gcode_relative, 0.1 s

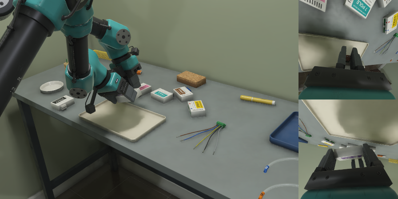R 663 -70 879, 58 -23 -78, -3 95 -31, 74. L 747 -46 878, 9 -31 -95, 2 -95 31, 15. Camera -93 -788 1405, 69 56 -46, 59 -80 -8

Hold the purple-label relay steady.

T1 G91 G1 X0.0 Y0.0 Z0.0 A0.0 B0.0 C0.0 S64.1
T2 G91 G1 X-1.5 Y-0.6 Z-0.5 A0.0 B0.0 C0.0 S0.2
